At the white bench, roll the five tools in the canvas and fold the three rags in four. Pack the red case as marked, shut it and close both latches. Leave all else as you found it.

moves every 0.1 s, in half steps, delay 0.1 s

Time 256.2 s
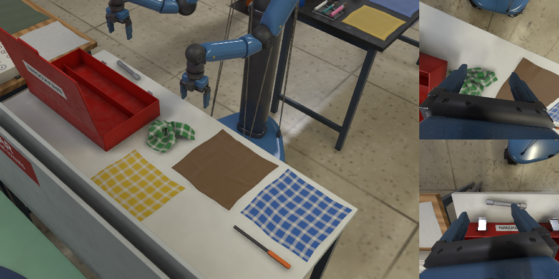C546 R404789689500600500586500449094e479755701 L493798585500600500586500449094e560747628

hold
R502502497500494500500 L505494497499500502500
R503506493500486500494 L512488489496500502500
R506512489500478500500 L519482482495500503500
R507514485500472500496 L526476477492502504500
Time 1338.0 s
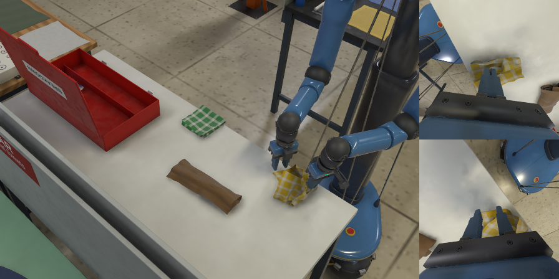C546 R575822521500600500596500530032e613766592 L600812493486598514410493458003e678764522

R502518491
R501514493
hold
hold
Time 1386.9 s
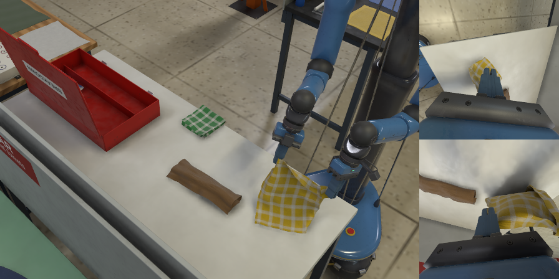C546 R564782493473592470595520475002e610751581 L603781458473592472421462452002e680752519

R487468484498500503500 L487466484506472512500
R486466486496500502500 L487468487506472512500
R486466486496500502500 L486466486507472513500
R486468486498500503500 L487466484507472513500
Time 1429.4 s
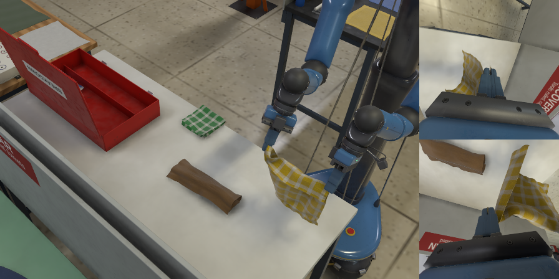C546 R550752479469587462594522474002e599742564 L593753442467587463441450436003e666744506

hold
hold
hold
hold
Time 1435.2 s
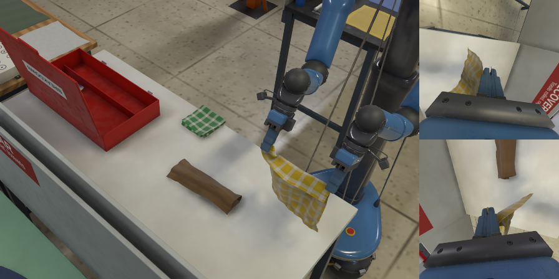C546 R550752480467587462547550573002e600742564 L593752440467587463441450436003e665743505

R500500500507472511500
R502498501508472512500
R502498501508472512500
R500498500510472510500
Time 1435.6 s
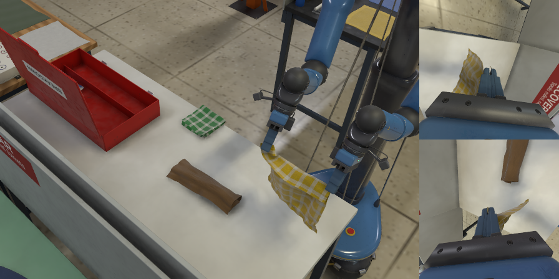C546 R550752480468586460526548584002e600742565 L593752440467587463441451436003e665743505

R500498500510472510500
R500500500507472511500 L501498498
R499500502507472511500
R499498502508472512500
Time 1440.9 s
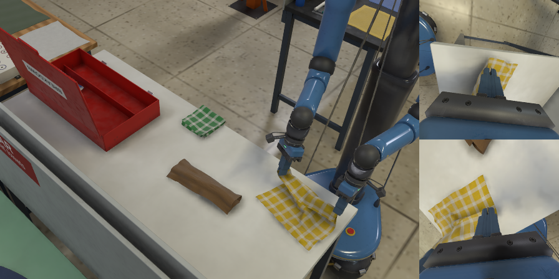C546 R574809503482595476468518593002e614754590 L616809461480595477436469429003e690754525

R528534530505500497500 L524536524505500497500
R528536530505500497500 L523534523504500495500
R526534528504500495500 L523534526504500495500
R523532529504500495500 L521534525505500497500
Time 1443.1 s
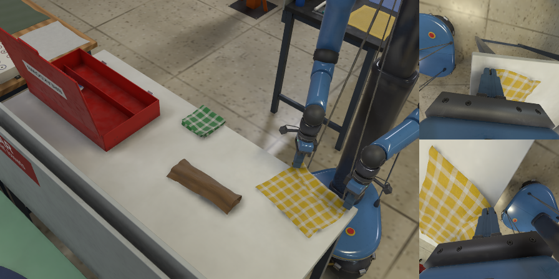C546 R592821523487598483509518598002e621755610 L631822477485598484434479428003e702755535

R515506517495532493500 L510504513
R515508517495530493500 L511504512
R513508516497528495500 L511504512
R512506514498526496500 L510504510
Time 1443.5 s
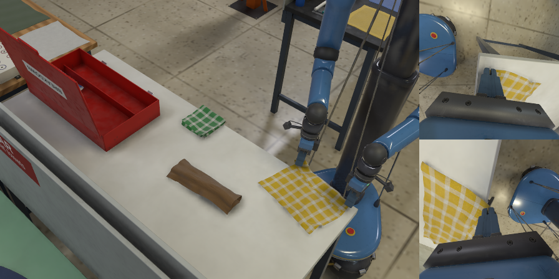C546 R595823527487598483533521592002e622755614 L634823480485598484434479428003e705755537

R511504512497522498500 L508502509
R508504509497516498500 L507502508
hold
hold
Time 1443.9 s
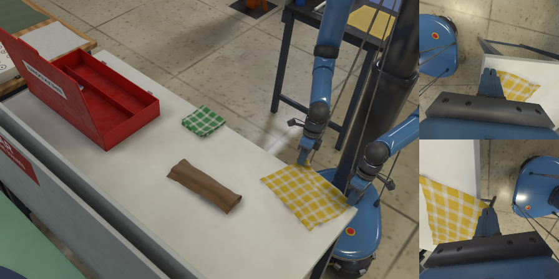C546 R597824530487598483548522585002e623754617 L635823482485598484434479428003e707755539

R500500500500502500500
hold
hold
R498486496500494500500 L502486501
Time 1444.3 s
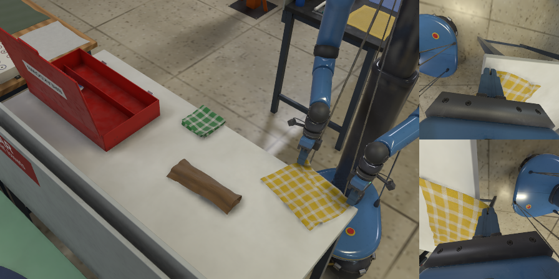C546 R597824530487598483549522584002e623754617 L635823482485598484434479428003e707755539

R493470492500490503500 L502472501
R492460488502486504500 L502462501497500500500
R491454485502484504500 L504456501
R490448484500484503500 L504452501499498502500
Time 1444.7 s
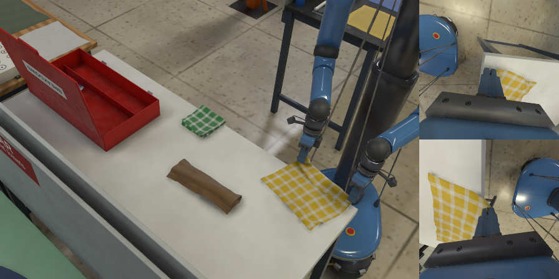C546 R596819528486597482543522588002e623755616 L636818482485597483434478428003e708755540

R490448484500482503500 L503450500499498502500
R490448484501482506500 L502450501
R490450484501482506500 L502452501499500502500
R490450484501482506500 L500452497496500502500
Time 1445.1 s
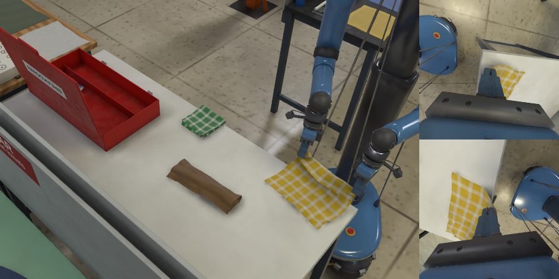C546 R594807525486597481530523593002e622755613 L636807482484597482435476428003e710754541

R488448483499482507500 L495450493495500503500
R487448484497484510500 L490450490493500505500
R486450486494484511500 L488450486492500507500
R485448483494484511500 L487448484492500507500
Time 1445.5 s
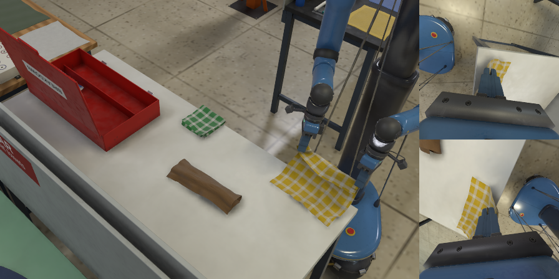C546 R591796521483596478516525596002e621755610 L635796481481596478436472429003e709754540

R485448483494484513500 L484448485491500508500
R487448484494484513500 L486448486491500508500
R486448486494484511500 L487448484491500508500
R484448485494484511500 L485446483493500509500
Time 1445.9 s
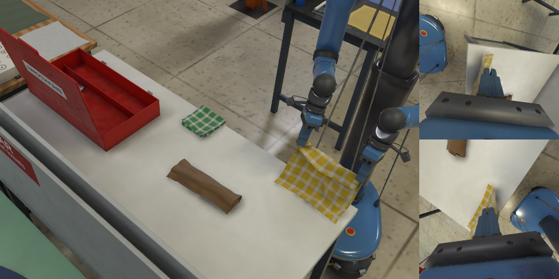C546 R588784518478593471501530595002e621755608 L632784478476593472438463431003e708755539

R488448486496484512500 L487448484494500508500
R493446492496484512500 L493448492492500507500
R500446500494486513500 L500446500491500508500
R505446504494486513500 L503444505491500508500
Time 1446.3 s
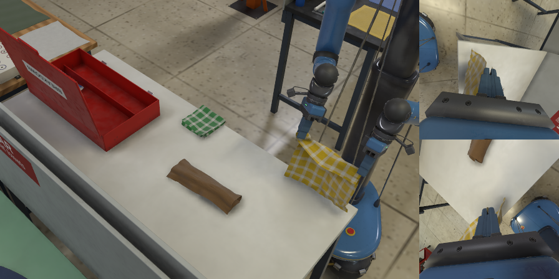C546 R586772515474590465487533593002e620755605 L630772475470590467440456433003e705755537

R505444504497486513500 L505444507492500507500
R505444504497484513500 L503444505492500507500
R506450505496486512500 L505450504492500507500
R512474514499492507500 L513474513
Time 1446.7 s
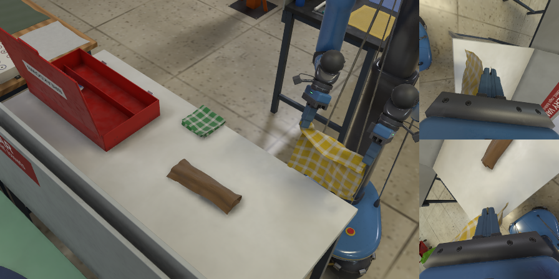C546 R587760516469586459473534590002e620755604 L631760476465585461443448436003e705755537

R521498525502496501500 L521498525500500500500
R523508526503498500500 L523508526502500497500
R518508522504500498500 L521508522
R511504512 L513506513
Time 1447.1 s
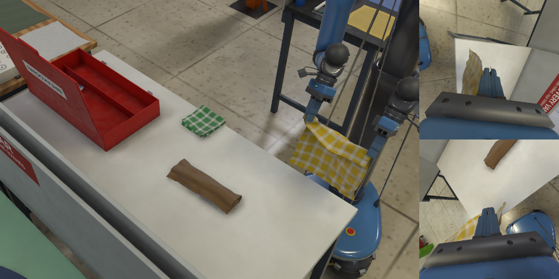C546 R590757520468585457468533589002e621755608 L634757480465585460443447437003e709755539

hold
hold
R498500499
hold
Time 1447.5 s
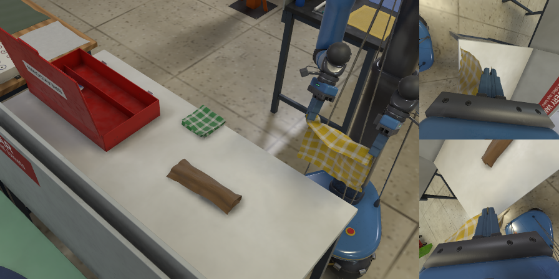C546 R592758522469586459468532589002e621755609 L636758482465585461443448437003e711754541

hold
L500498503
R502500501
R502500501
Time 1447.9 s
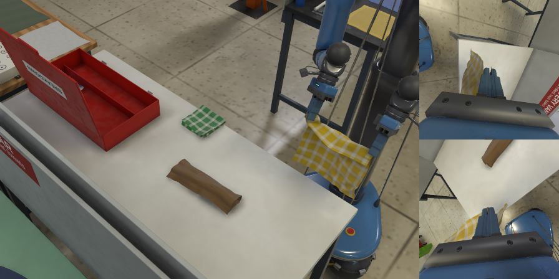C546 R592758522469586459469532589002e621755609 L636758482465585461443448437003e711754541

hold
hold
hold
hold
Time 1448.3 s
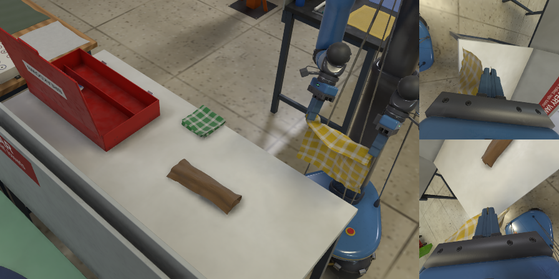C546 R592758522469586459468532589002e621755610 L636758482465585461443448437003e711754540

hold
hold
hold
hold
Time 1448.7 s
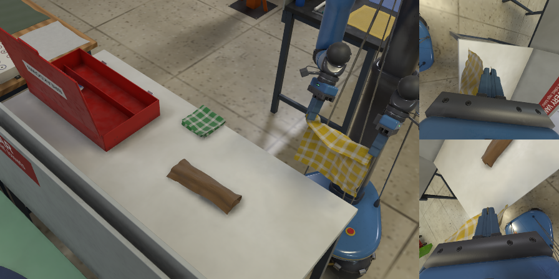C546 R592758522469586459468532589002e621755610 L636758482465585461443448437003e711754540

hold
hold
hold
hold
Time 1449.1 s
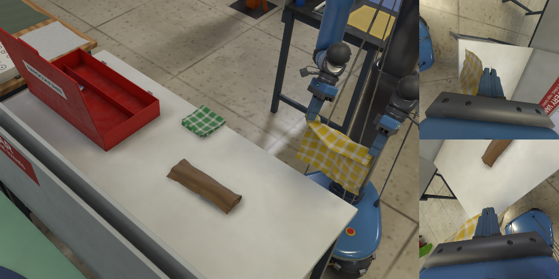C546 R592758522469586459468532589002e621755610 L636758482465585461443448437003e711754540

hold
hold
hold
hold
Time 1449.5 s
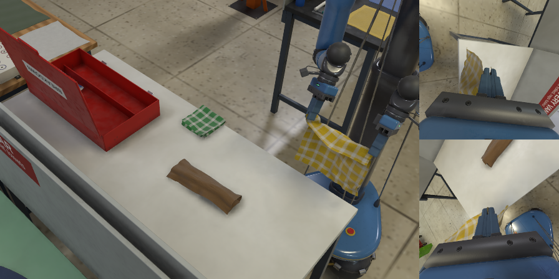C546 R592758522469586459468532589002e621755610 L636758482465585461443448437003e711754540

hold
hold
hold
hold
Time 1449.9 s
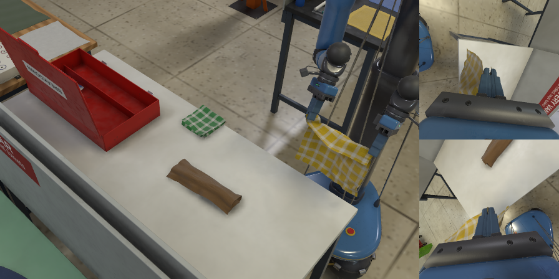C546 R592758522469586459468532589002e621755610 L636758482465585461443448437003e711754540

hold
hold
hold
hold
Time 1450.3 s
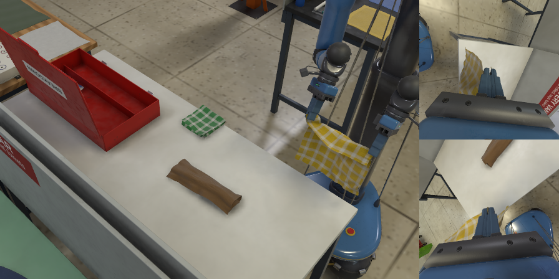C546 R592758522469586459468532589002e621755610 L636758482465585461443448437003e711754540

hold
hold
hold
hold
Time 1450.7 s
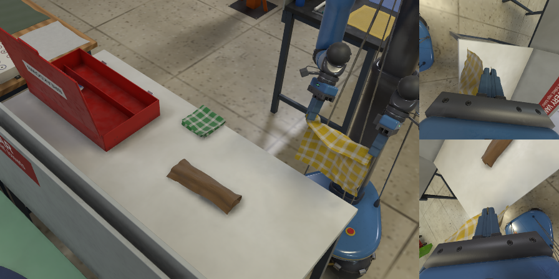C546 R592758522469586459468532589002e621755610 L636758482465585461443448437003e711754540

hold
hold
hold
hold
R498486499497500500500 L498502499499500502500
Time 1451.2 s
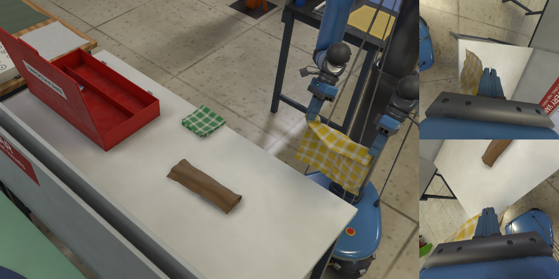C546 R592758522469586459468532589002e621755610 L636758482465585461443448437003e711754540

R497476498496500502500 L498504499498500503500
R498488496 L498508499
R501506498500500500500 L500512500503502500500
R502524501502500497500 L502520501504502498500
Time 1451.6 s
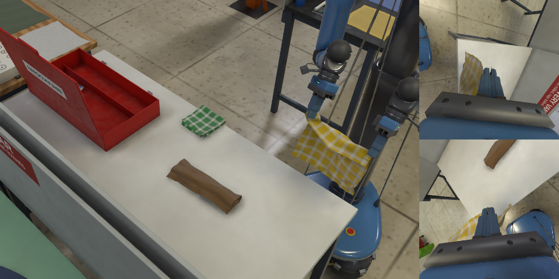C546 R591755521468585457468533589002e621755608 L636760481464584460443446437003e712754541

R500540503504500495500 L502526501505500497500
R500548503505500497500 L502528501505500494500
R498546499505500497500 L498530499504500495500
R490538487505500497500 L489526488504500498500
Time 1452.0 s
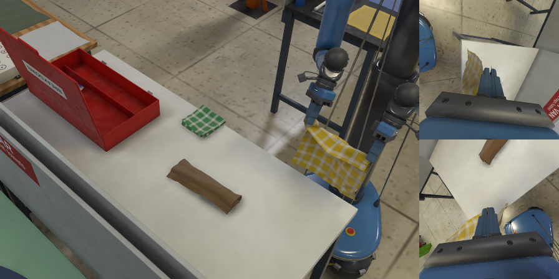C546 R592764522471587460469531590002e621755612 L636765482467587464441451436003e712754542

R480528477 L480524477504500498500
R474522472502500497500 L475522470502500497500
R471522469502500497500 L471520469502500497500
R471520469504500498500 L471520469502500497500
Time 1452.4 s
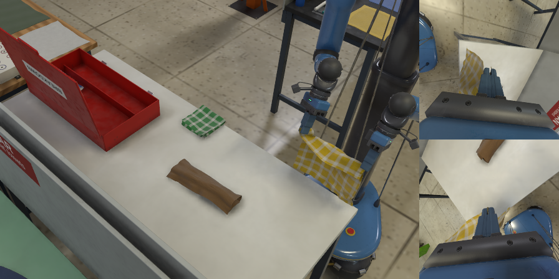C546 R587771516473589463470529591002e621755608 L631771476469589466440454434003e708755539

R472518470 L472520470502500497500
R474520472501500498500 L472520470
R474522472501502498500 L474520472501500498500
R472522470500504497500 L474522472
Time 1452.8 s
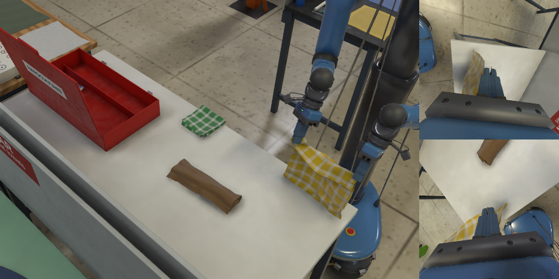C546 R581776510474590465471528592002e619755601 L625776470471590468439456434003e701755534

R472524470500504497500 L474524469501500498500
R472524470500504497500 L474524469
R474524472500504497500 L474524472503500500500
R474522472500506497500 L474522472
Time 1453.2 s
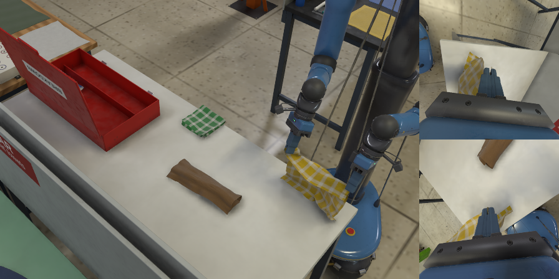C546 R575781503475590465475528592002e616754595 L619781463472591469439458433003e695755529

R474522472500506497500 L474522472
R474524472500504497500 L474524472501500498500
R474524472500504497500 L474524472
R476526473498504499500 L477526474
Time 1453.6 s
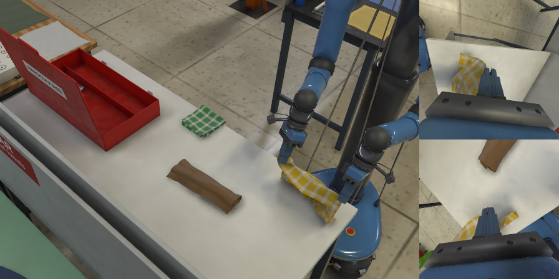C546 R569787496476591466479529593002e613753588 L613787456472591470439459432003e689754524

R477530474499502502500 L479530478499500502500
R477530474498500503500 L481530479496500502500
R479530475 L481530479496500502500
R479530475496500502500 L481530479498500503500
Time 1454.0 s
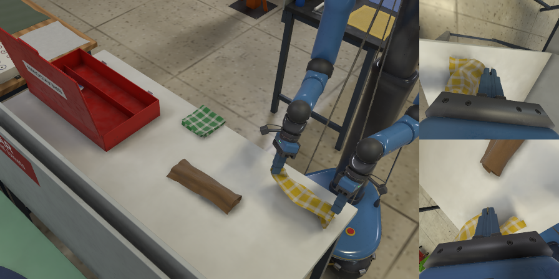C546 R563794490475591466480530593002e610752583 L608794451472591469439458433003e685753521

R476530476496500502500 L481532479498500503500
R476530476498500503500 L481532479498500503500
R477532474498500503500 L481530479498500503500
R477532474496500502500 L481530479498500503500
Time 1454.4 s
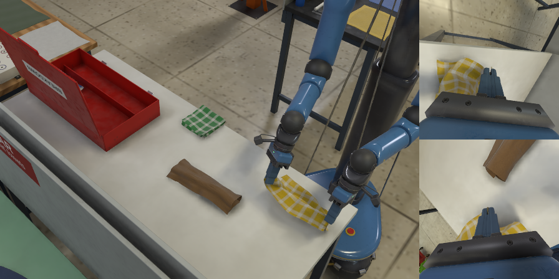C546 R558801485473589464480531593002e608750579 L604801446470590467440455434003e682752518

R479530475496500502500 L483532479496500502500
R480532477498500503500 L482532481495500503500
R481536479496500505500 L484534482496500505500
R479534478495500503500 L485534483496500505500
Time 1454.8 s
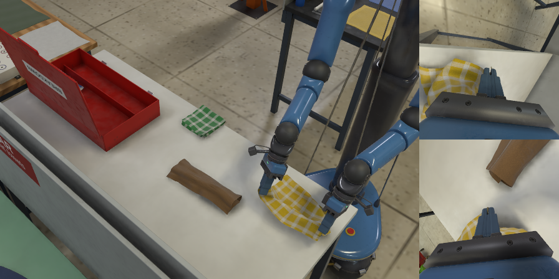C546 R553809479472588462479533592002e605748573 L600809442468588465441452435003e679751515

R479534478495500503500 L485536483495500503500
R479534478495500503500 L485536483495500503500
R481536479495500503500 L482534483496500505500
R482532481495500503500 L485532483496500505500
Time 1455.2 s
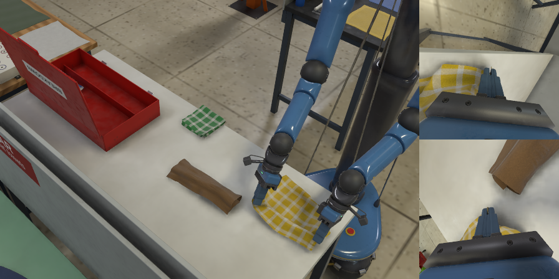C546 R548817474470586458478536591002e601744568 L596817438465586462442449437003e675749512

R482528481495500503500 L487528484
R484522482 L490522487496500502500
R488514486499500502500 L490514490
R493506492499500502500 L494506495499500502500
